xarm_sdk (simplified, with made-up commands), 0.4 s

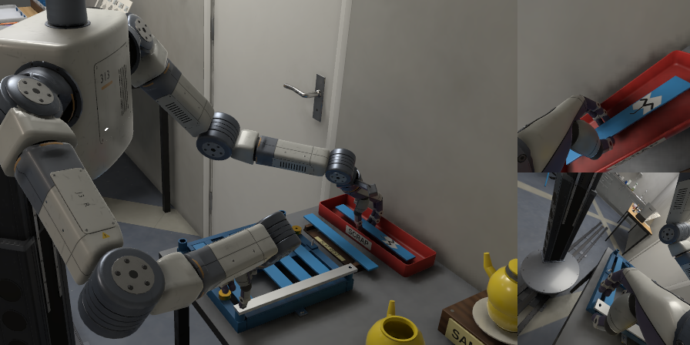R 399 -90 883, 1 0 -100, -66 75 0, 40, tips 15 19 124, 24 74 126, 6 75 126, -10 40 66, -22 39 60. L 665 393 791, 0 -1 -100, -72 -69 0, 26, tips 16 -27 124, 24 -68 125, 6 -68 125, -10 -43 56, -22 -41 51. Base. Camera 569 -1024 1663, -13 88 -47, 98 17 5
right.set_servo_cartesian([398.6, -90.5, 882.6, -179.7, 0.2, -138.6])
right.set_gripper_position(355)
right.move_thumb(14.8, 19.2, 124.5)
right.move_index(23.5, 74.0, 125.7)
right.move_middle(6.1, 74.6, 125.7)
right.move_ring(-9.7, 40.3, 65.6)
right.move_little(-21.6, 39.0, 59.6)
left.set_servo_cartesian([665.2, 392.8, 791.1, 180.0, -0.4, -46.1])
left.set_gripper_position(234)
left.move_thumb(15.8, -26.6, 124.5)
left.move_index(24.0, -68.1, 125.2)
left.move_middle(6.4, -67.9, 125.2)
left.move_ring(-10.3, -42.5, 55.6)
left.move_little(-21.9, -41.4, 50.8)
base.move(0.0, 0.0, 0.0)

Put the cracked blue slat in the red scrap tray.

right.set_servo_cartesian([398.8, -90.7, 882.7, -179.7, 0.2, -138.6])
right.set_gripper_position(358)
right.move_thumb(15.0, 19.1, 124.6)
right.move_index(23.3, 73.5, 125.7)
right.move_middle(6.1, 74.1, 125.8)
right.move_ring(-9.8, 40.2, 65.8)
right.move_little(-21.4, 39.1, 58.9)
left.set_servo_cartesian([665.2, 392.8, 779.4, 180.1, -0.5, -46.1])
left.set_gripper_position(115)
left.move_thumb(15.7, -29.0, 124.0)
left.move_index(24.0, -67.1, 125.2)
left.move_middle(6.4, -66.9, 124.7)
left.move_ring(-10.4, -42.8, 55.2)
left.move_little(-21.5, -41.3, 50.9)
